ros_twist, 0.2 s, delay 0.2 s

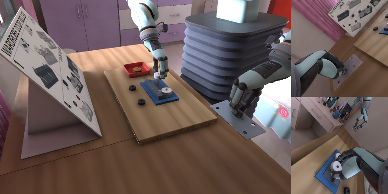R 451 72 67, 0 0 -100, 21 98 0, 28, tips 13 19 104, 20 59 105, 5 59 105. L 485 394 129, 10 -2 -99, -97 22 -10, 0, tips 13 -34 103, 20 -44 105, 5 -44 105. Base. Camera 838 569 392, -46 -69 -55, -83 56 0

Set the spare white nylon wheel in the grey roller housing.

right_twist: {linear: {x: -0.005, y: -0.004, z: -0.012}, angular: {x: 0.00, y: 0.00, z: 0.00}}
right_gripper: {position: 0.012}
right_thumb: {thumb_x: 0.000, thumb_y: 0.000, thumb_z: 0.000}
right_index: {index_x: 0.000, index_y: 0.000, index_z: 0.000}
right_middle: {middle_x: 0.000, middle_y: 0.000, middle_z: 0.000}
left_twist: {linear: {x: 0.000, y: 0.000, z: 0.000}, angular: {x: 0.00, y: 0.00, z: 0.00}}
left_gripper: {position: 0.000}
left_thumb: {thumb_x: 0.000, thumb_y: 0.000, thumb_z: 0.000}
left_index: {index_x: 0.000, index_y: 0.000, index_z: 0.000}
left_middle: {middle_x: 0.000, middle_y: 0.000, middle_z: 0.000}
cmd_vel: {linear: {x: 0.000, y: 0.000}, angular: {z: 0.00}}
